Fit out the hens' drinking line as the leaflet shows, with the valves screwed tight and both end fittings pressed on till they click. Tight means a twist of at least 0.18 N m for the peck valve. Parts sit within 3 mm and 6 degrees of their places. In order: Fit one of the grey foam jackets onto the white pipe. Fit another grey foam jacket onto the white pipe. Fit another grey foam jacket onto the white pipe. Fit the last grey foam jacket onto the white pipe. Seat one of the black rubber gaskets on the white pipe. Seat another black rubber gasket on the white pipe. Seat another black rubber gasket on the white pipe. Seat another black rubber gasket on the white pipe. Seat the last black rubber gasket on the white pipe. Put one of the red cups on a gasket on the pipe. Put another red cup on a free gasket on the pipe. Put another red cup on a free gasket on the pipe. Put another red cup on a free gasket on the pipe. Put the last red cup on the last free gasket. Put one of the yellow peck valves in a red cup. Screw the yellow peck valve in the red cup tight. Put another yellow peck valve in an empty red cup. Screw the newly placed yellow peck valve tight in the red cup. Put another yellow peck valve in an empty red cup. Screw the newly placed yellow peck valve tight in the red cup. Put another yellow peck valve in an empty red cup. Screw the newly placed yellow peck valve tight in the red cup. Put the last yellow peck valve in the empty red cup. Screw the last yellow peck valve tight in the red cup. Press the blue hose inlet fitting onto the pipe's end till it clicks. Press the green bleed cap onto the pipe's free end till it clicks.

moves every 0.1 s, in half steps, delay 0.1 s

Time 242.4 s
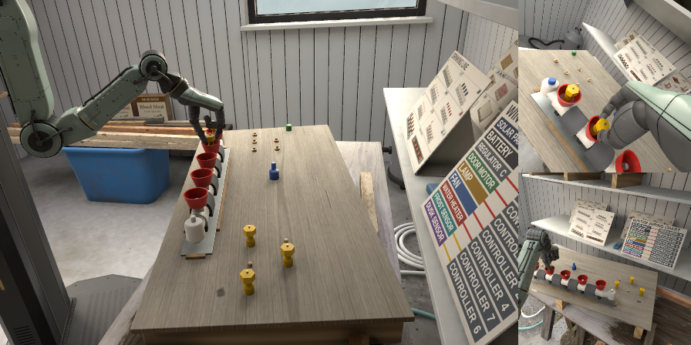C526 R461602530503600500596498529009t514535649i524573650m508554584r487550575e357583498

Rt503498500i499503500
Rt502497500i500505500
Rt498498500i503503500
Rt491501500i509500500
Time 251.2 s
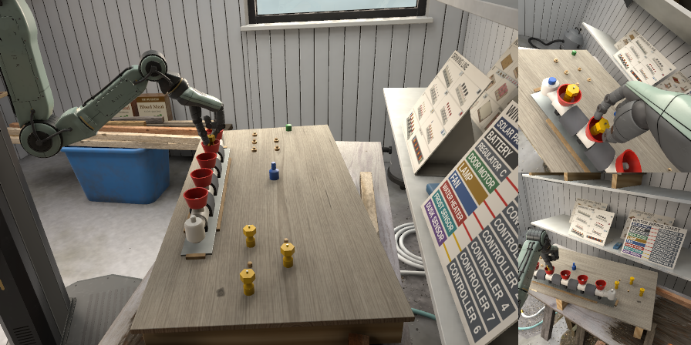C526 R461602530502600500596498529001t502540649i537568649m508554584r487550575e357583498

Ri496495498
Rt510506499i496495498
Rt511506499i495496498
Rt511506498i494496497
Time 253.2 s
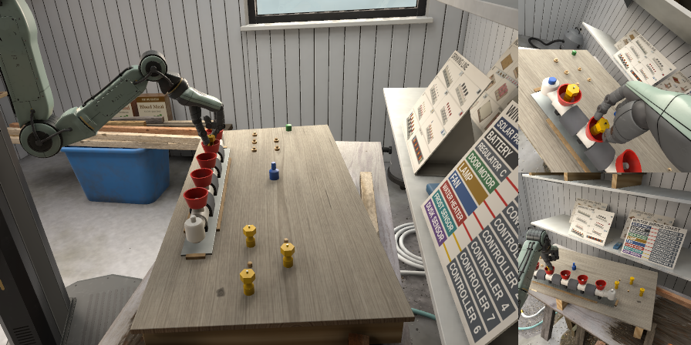C526 R461602530502600500596498529001t502541649i536568649m508554584r487550575e357583498

Rt510506500i496495498
Rt511506499i495495497
Rt512506499i494495497
Rt514506499i494495498
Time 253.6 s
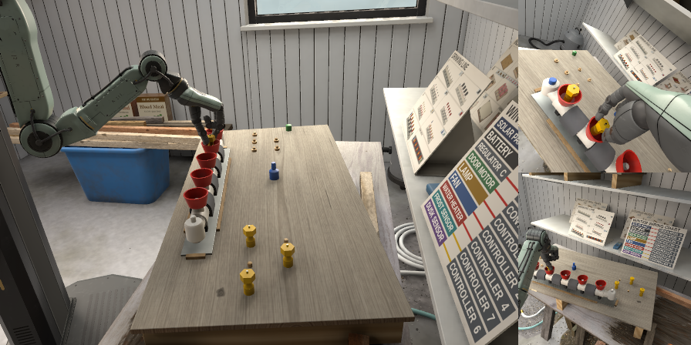C526 R461602530502600500595498530003t503539649i533569650m508554584r487550575e357583498

Rt515507499i493495498
Rt516508498i494494497
Rt516509498i494493497
Ri496492497
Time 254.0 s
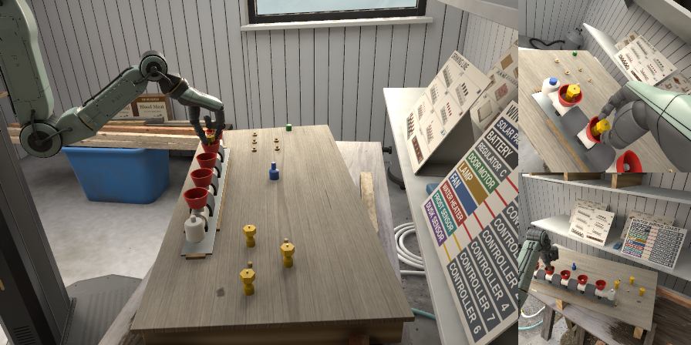C526 R461602530503600500595497530009t507536648i526574650m508554584r487550575e357583498

Rt510507499i498495498
Rt509500500i500501500
Rt508496500i500505500
Rt507497500i500505500
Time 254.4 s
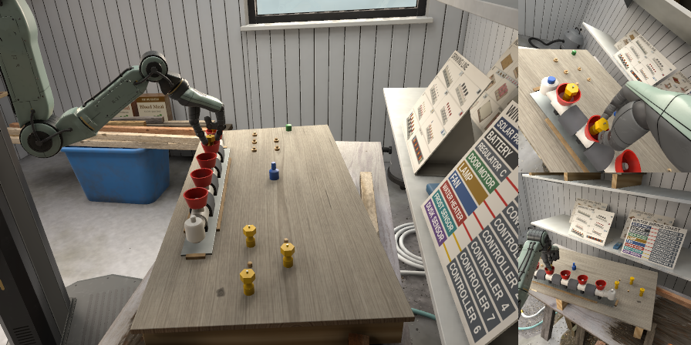C526 R462603529503600500595498530011t512534648i521574650m508554584r487550575e357583498

hold
hold
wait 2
Ri499501500m500500502r500499501
Rt501500500m499498505r500499504
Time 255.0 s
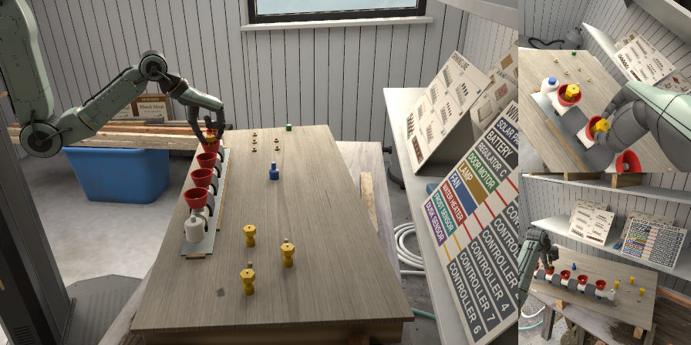C526 R461602530503600500596498529016t519531648i521579650m508554584r487550575e357583498

Rr500499504
R500500500500498502500t501503500i500498500m500500503
R500500500499496504500t500504500i500497500
R502498498499498504500
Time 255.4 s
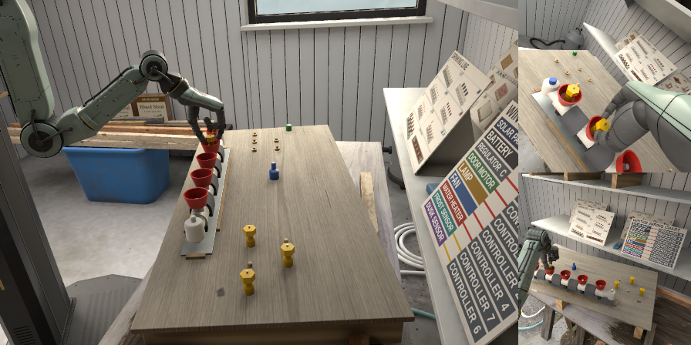C526 R461602530501600500595499530014t520533648i520579650m508552589r487548579e357583498

R502498498500502502500t500500501i500497500
R500498498500504502500t500498500i501497500
Rt500499500i501497501
R500500500500508500500t500504499i500498500
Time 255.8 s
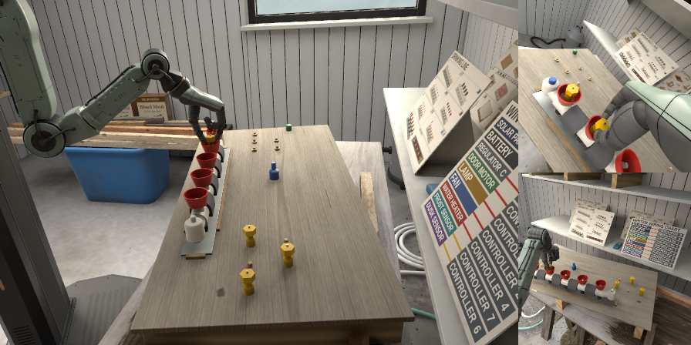C526 R461602529499600500596500529013t520533649i521577650m508553589r487548580e359583499

R500500500500520500500t501514497i501489497m500500498r500500498
R500500500500530500500t502522494i503481493m500500496r500500496
R500500500498534500500t503525492i504477491
R500500500498538500500m500500496r500500496
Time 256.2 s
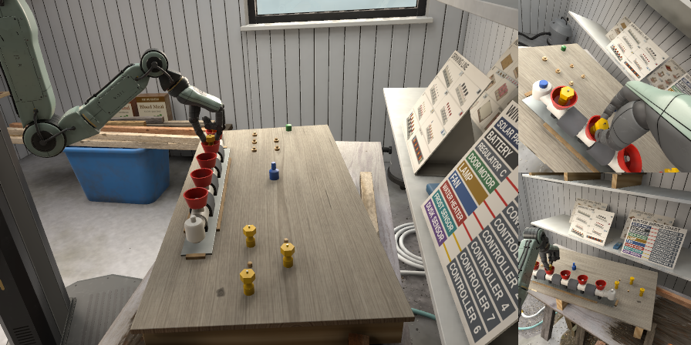C526 R461602530499600500599500513009t518536648i522574650m508553586r487549577e358583498

R500500498500538500500t505525492i503477491m500500496r500500497
R500500498500538500500t508525492m500500496r500500497
R500500498498540500500m500500496r500501497
R499500496498538500500
